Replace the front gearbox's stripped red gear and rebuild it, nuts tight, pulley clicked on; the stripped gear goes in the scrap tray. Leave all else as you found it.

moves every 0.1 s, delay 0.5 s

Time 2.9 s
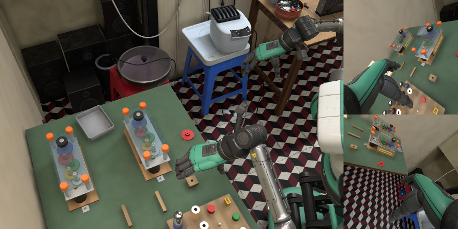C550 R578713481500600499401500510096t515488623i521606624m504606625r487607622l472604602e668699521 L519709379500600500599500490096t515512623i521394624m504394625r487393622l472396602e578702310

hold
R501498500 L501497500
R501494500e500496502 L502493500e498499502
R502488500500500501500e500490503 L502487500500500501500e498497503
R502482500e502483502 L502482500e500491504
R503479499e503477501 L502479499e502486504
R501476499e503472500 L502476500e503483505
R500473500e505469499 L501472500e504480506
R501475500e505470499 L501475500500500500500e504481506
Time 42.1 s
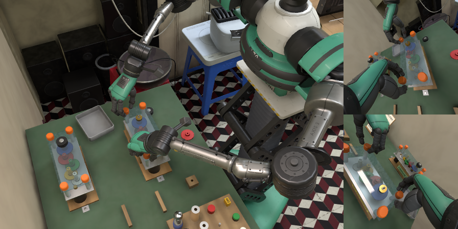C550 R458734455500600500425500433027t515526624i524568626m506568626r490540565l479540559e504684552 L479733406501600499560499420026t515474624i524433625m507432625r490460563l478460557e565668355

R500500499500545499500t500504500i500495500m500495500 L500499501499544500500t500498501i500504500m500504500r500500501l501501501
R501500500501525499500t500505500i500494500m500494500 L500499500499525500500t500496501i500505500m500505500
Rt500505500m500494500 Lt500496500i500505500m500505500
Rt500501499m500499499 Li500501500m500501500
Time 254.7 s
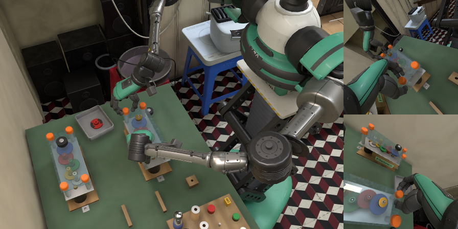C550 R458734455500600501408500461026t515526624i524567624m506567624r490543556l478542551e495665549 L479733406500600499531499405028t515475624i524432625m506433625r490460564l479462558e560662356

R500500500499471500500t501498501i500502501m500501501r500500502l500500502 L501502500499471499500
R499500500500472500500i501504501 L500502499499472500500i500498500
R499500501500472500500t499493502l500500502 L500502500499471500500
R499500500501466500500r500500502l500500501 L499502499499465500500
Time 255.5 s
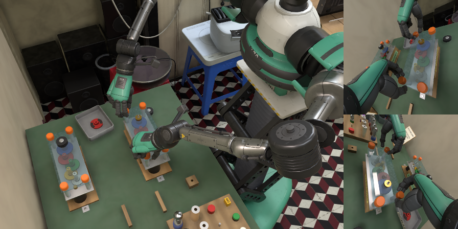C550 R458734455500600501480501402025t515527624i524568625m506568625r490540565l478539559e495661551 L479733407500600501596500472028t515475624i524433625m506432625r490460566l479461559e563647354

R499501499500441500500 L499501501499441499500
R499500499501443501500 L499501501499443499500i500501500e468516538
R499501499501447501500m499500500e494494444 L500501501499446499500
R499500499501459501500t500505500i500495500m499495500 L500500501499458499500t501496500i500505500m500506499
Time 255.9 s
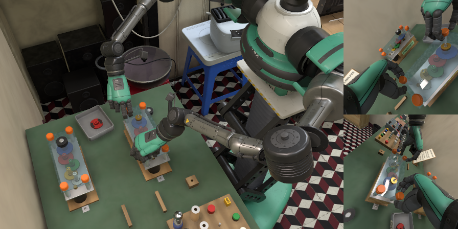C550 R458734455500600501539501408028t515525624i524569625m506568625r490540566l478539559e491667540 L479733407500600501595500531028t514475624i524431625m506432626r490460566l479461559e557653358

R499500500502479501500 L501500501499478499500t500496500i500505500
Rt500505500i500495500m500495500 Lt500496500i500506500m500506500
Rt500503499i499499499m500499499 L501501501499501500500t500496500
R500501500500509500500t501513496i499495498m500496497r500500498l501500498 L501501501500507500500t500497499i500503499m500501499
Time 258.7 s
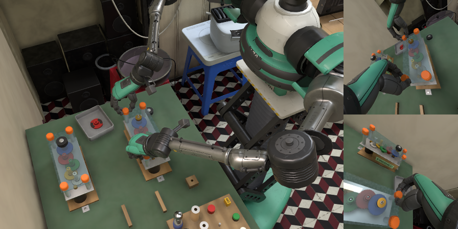C550 R458734455500600501400500492015t515532624i524564625m506560625r490543556l478542551e492670541 L477733404497600499570501429010t534464622i517431627m505447621r490457556l478458551e564653353

R503500499500514500500 Lt484491498i505516496
R503500499500529500500t505512496i499489496
R502500499500536501500
R502500499500534501500e496510468 Lm501499501
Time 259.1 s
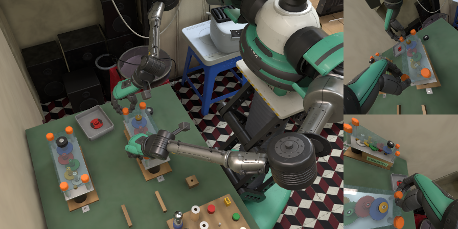C550 R457734455500600500400500499015t515532624i523563626m505560624r490543556l478542551e492670540 L477733404497600499569501427010t534464622i517430627m505447622r490457556l478458551e564654353

R502500499500522501500t505515496 Lt484491498
Rt506517495i497489496m500494497
R502500500499502501500t506518494i497488496 Lt484492498m500498500
Ri498488496 Li505515496
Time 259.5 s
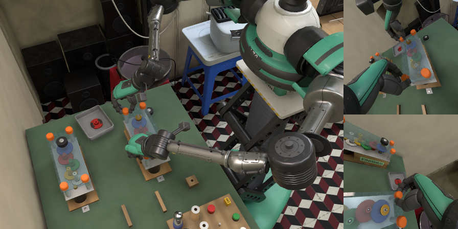C550 R458734455501600501403500524015t516532624i524563625m505560624r490543556l478542551e491674532 L477733404497600499569501427011t534464622i517430627m505446622r490457556l478458551e564654353

Rt506517495 Lt484493498
R502500499500500500500t505513496i499491497m500495498 Lt484492498i505516496
Rt501504499i499497499m500498499 Lt485489497i505517496m501500501
R501500499499499500500t500499500i499501500m500501500 Lt485487496i505519495m500501500
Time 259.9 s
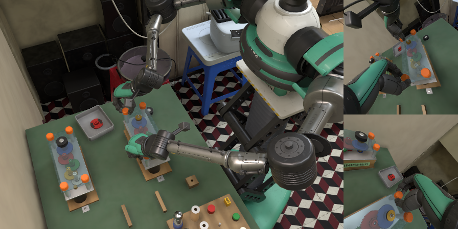C550 R458734455500600501412500548014t515532624i523563625m505560624r490543556l478542551e490675527 L477733404497600499569501427011t533464622i517430627m506446622r490457556l478458551e564654353

Rt500498500i499501500m500501500 Lt485486495
R502500500500495501500t500498500i500502500m500502500 Lt485487496
R502500500500478501500t501497500i500503500m500502500 Li505518495
R502500501500459500500t501496500i500504500m500503500 Lt485488496
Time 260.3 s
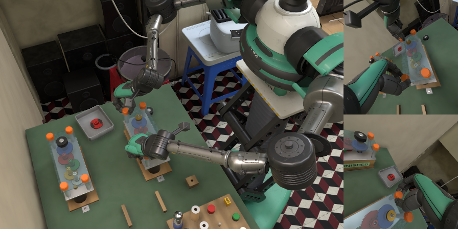C550 R458734455500600501413500549014t515532624i524563625m505560624r490543556l478542551e490675527 L477733404497600499569501427011t533464622i517430627m505446622r490457556l478458551e564654353

R503500502500447500500t500495501i500502500m500503500e508483546 Lm501500500
R504500503499442500500 Lt485489497m501499500
R504500503499441500500t498496501
R503500503499442501500t498496500e513482535 Li505517496
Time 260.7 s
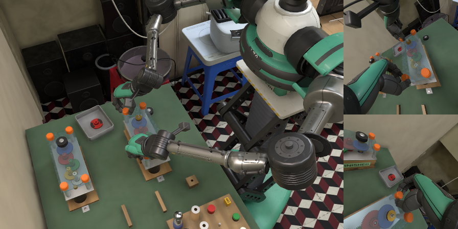C550 R458734454500600501410500544018t514531623i523565625m505562625r490543556l478542551e490674529 L477733404497600499569501427011t533464622i517430627m505447622r490457556l478458551e564654353

R503500503499448501500t498496500m500499500
R502500504499454500500t497496500e504484512
R502499503499465500500t499501501i501500500m501502501r500498511l501497509e501488505 Lt485490497i506517496m500499501
R502499502499482501500i501498500
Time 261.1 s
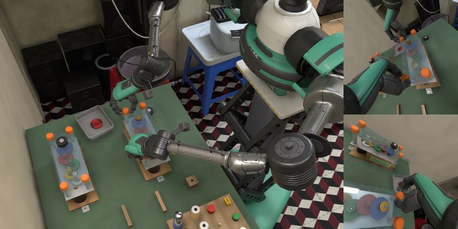C550 R458734454501600501404501471023t516528624i523568625m505566625r490543556l478542551e494668547 L477733404497600499569501427011t533464622i517430627m506446622r490457556l478458551e564654353

R504499502499495501500t500503500i501498499
R504500502499500500500t499505500r500500502 Lm500499500
R504500502499507500500
R504500501499519500500i500498500
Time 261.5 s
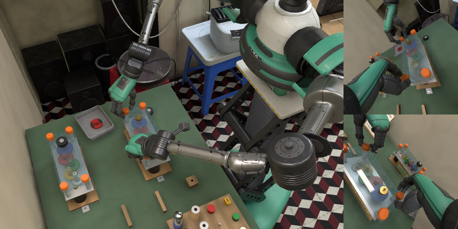C550 R457734455501600502446502416028t515525624i523572626m505565625r490542556l478542551e496661553 L477733404497600499568501427011t533464622i517430627m506446622r490457556l478458551e564654353

R504500501499530500500t501500500m500499500
R503500500499536500500t503511497i499494499m500493498r500500499l500500499 Lt485489496i505517495m501500500
R502500501499532501500t504524492i499487497m500487495r500500497l500500498
R502500501499518501500t506533485i498483495m500483492l501500497 Lt485488496i505518495
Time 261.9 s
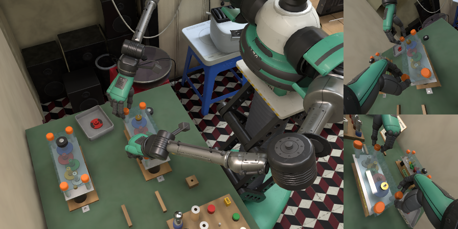C550 R457734455500600501452501412028t515528624i524574626m506568626r490541566l479539559e496661553 L477733404497600499569501427011t533464622i517430627m505446622r490457556l478458551e564654353

R502499501t505530486m499483492r500500497 Lt486485495i504519494m500502499
Ri499490497m499481492r500500497l501501497 Lt486483494i505521494m499503499
Rr500500497 Lm499502499
R501499501500507500500t505530486r500500497l500500498
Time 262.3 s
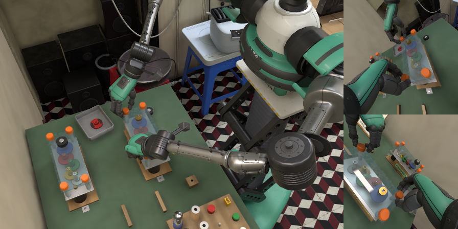C550 R458734455501600501420501439019t514533623i523568625m506566625r490540565l479539559e496664551 L477733404497600499569501427011t533464622i517430627m506446622r490457556l478458551e564654353

R502499501500520500500r500500497l500500498e494503487 Lt486484495i504520495m501500500
R501500501500531500500t505529487l500500498 Lt486485495
R501500501500537500500t506528488i499492498r500501498l500501498 Lt486486496i505519495m501499501
R501500502500532500500t506527489i499493498r500501498 Lt485488496i505519495m500498501
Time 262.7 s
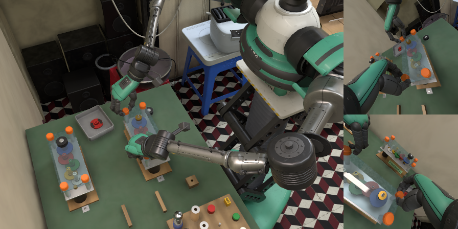C550 R458734455500600500415500447015t514534623i523563624m506566625r490540561l479539555e496665550 L477733404497600499569501427010t533464622i517430627m505448621r490457556l478458551e564654353

R501500503500518500500t507525489i499495498m497480491l500501499 Lt485490497i505518495m500498501
R501500504t506524490i499497499m497482492r499501499l500501499 Lt485491498i505517496m500498501
Rt505522491i500498499 Lt485492498m501498501
Rt502522491m497479491r499501499l500501499
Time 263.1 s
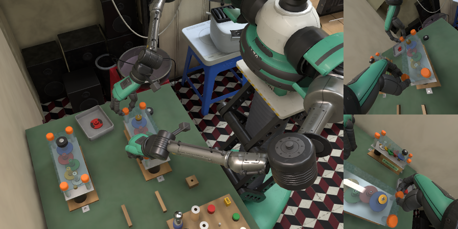C550 R458734454500600500403500475015t512534623i523563624m508567626r490540558l479540553e493668543 L477733404497600499569501427010t533463622i517430627m506448621r490457556l478458551e564654353

R501500506500508499500t498521491i500498499m497478490r500501499 Lt485492498i505516496m500498501
R501500506500521499500t496522490i499496499m498477489e495502483 Lm500498501
R501500507501533499500t498521490i499494498m499481492 L508500510501504497500
R502500508501538499500t497518492i499496499m498481493r500501500 Lt485491498i505517496
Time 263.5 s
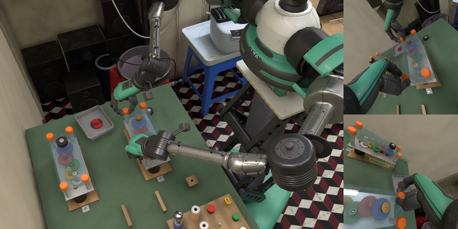C550 R458734453499600500400499496014t518536623i523561623m508568626r490542557l478541551e492669539 L477733404497600499568502427011t533464622i517430627m505447622r490457556l478458551e564654353

R504499509500532499500t495511495i500498500m497483494 Lm500499500
R507500510501518499500t496507497i500498500m497484494 Lt485490497
R508500510t496503499i500498500m497485494
Rt493482506i501501502m498493498r500497510l501497509
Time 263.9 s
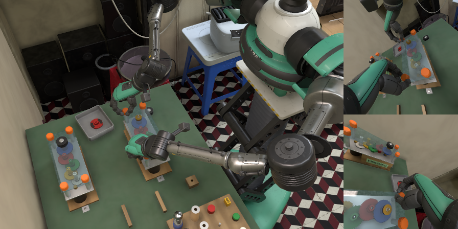C550 R457734452499600500401499514004t522544621i522558622m508567626r490542556l478542551e490671533 L477733404497600500568501427011t533464622i517430627m505446622r490457556l478458551e564654353

Rt492479507m497492498 Lt485487496i504517495m501500500
Rt489477506m497490497 Lt485486496i504518495
Rt486482503m497489496
Rt489490500m498489495
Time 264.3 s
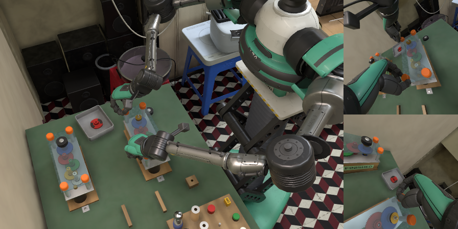C550 R456734452498600499411499546000t522550619i523560623m510567627r490543556l478542551e489673526 L476733404498600500568501427012t533465622i518431627m505446622r490457556l478458551e564654353

R501499501500500500500t492494500m499493497 L502498502500500500500
Rt495497500
Rt497500500
Rt500503500
